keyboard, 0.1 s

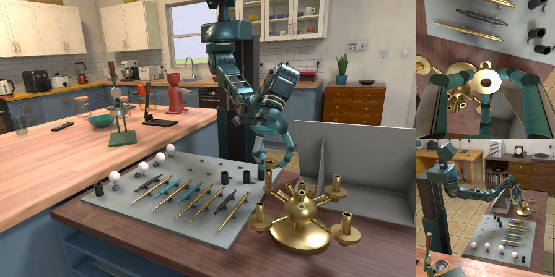R 156 315 709, 0 100 1, 72 -1 69, 49, tips 0 -31 152, 29 17 152, -29 17 152. Base. Camera 481, -2 31 95, 100 6 0

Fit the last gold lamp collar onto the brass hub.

> f3 x14
